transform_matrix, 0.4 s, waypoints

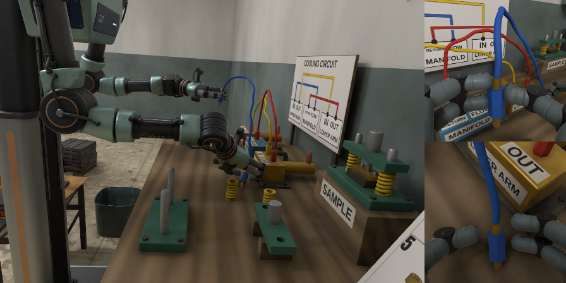R 539 -121 25, 50 55 -67, 81 -58 13, 31, tips 0 -24 130, 12 23 131, -12 23 131. L 485 143 220, 84 -54 -7, -55 -84 0, 11, tips 0 16 129, 12 -11 130, -12 -13 130. Base. Camera 367 -910 339, 8 96 -26, 100 -6 7
right matrix: 0.311 0.806 0.503 0.539 0.604 -0.576 0.551 -0.121 0.734 0.132 -0.666 0.025; gripper: 0.031; thumb: 0.000 -0.024 0.130; index: 0.012 0.023 0.131; middle: -0.012 0.023 0.131
left matrix: 0.058 -0.546 0.836 0.485 -0.039 -0.838 -0.545 0.143 0.998 -0.001 -0.070 0.220; gripper: 0.011; thumb: 0.000 0.016 0.129; index: 0.012 -0.011 0.130; middle: -0.012 -0.013 0.130
base: 0.000 0.000 0.000

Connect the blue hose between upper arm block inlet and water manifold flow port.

right matrix: 0.312 0.805 0.505 0.539 0.603 -0.578 0.549 -0.121 0.734 0.133 -0.666 0.025; gripper: 0.015; thumb: 0.000 -0.017 0.130; index: 0.012 0.015 0.131; middle: -0.012 0.015 0.131
left matrix: 0.057 -0.546 0.836 0.485 -0.038 -0.838 -0.544 0.143 0.998 -0.001 -0.069 0.220; gripper: 0.000; thumb: 0.000 0.007 0.124; index: 0.012 -0.005 0.126; middle: -0.012 -0.006 0.127
